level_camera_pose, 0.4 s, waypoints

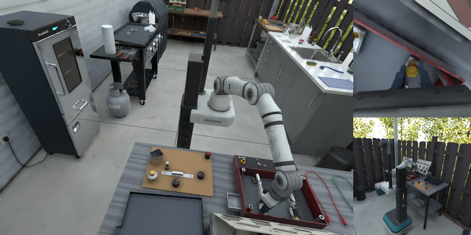R 452 806 386, 0 100 -1, -88 -1 -47, 25. Base. Camera 1726, 4 63 78, 100 -7 0
R613702346500600499412499453025 B500500500

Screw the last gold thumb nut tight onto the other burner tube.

R613701346500600499412499453040
